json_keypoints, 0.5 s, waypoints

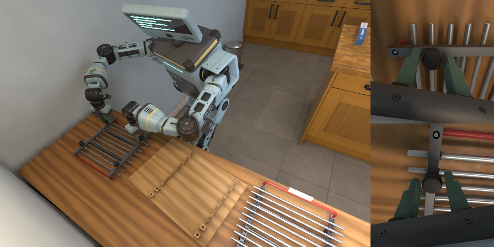R 562 -211 885, 0 0 -100, -56 83 0, 35. L 486 59 885, 0 0 -100, 100 4 0, 35. Base. Camera 765 837 1754, -43 -55 -71, -74 67 -8
{"right": {"points": [562.4, -210.9, 1004.5, 577.6, -233.8, 884.5, 547.0, -188.3, 884.5]}, "left": {"points": [486.6, 58.9, 1004.6, 513.7, 59.7, 884.5, 458.9, 57.5, 884.7]}, "base": [0.0, 0.0, 0.000]}

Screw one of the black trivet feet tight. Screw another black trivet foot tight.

{"right": {"points": [563.4, -211.6, 1004.8, 563.8, -221.7, 884.8, 562.8, -201.7, 884.8]}, "left": {"points": [486.7, 58.6, 1004.3, 494.9, 53.7, 884.3, 477.4, 63.3, 884.4]}, "base": [0.0, 0.1, 0.000]}
